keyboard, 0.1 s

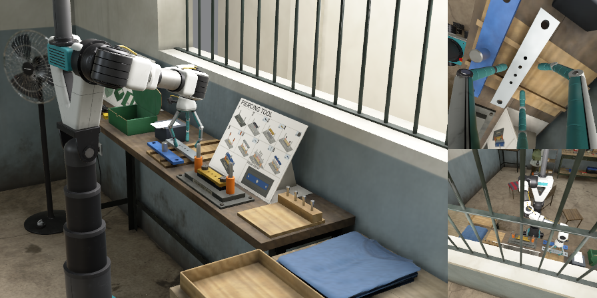R -144 860 2464, 0 100 0, 87 0 49, 79, tips 0 -46 199, 40 23 199, -40 23 199. Base. Camera 916, 0 34 94, 100 -1 0

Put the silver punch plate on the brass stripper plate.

> f5
